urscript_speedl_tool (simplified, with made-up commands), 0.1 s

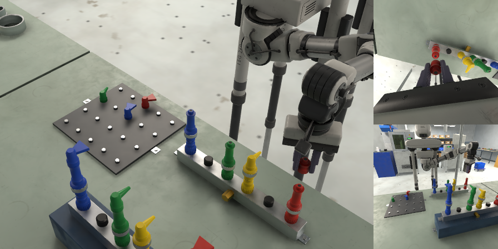R 258 738 674, 1 100 0, -97 1 24, 24. Base. Camera 966, 0 67 74, 100 0 0

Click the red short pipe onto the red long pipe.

speedl(in_tool([0.001, 0.000, 0.131, 0.00, 0.00, 0.00]), a=5)
rq_move(253)
set_base([0.000, 0.000, 0.00])
